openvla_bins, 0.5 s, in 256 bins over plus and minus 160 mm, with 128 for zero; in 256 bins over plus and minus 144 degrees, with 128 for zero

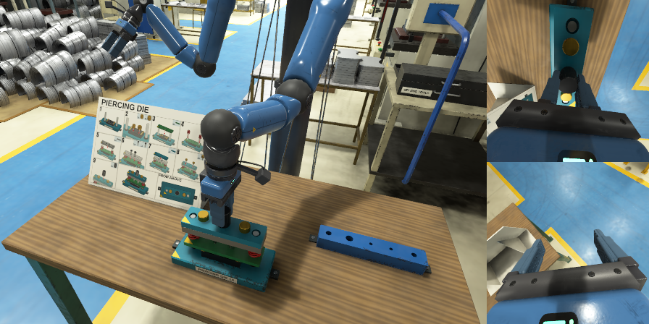R -515 -433 1114, -59 80 4, -60 -47 65, 94. L -48 122 666, -3 82 57, -41 51 -75, 32. Base. Camera 650, 3 -82 -57

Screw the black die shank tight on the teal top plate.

128 128 128 128 128 128 255 129 127 129 126 175 161 0 128 128 128
